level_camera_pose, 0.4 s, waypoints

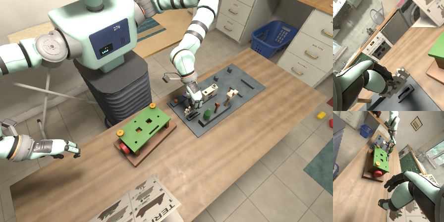R -310 510 173, 0 100 0, 98 0 20, 29, tips 12 18 104, 20 60 105, 5 60 105. L 102 591 407, 1 100 -1, -61 1 79, 2, tips 13 -32 104, 20 -47 105, 6 -46 106. Base. Camera 699, -1 84 54, 100 1 0
R422628293500600500598500520029t500500500i500500500m500500500 L525648352501600499439501579002t500500500i500500500m500500500 B500500500

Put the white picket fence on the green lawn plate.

L497630333502600499431502572000t501489497i499505498m499505498
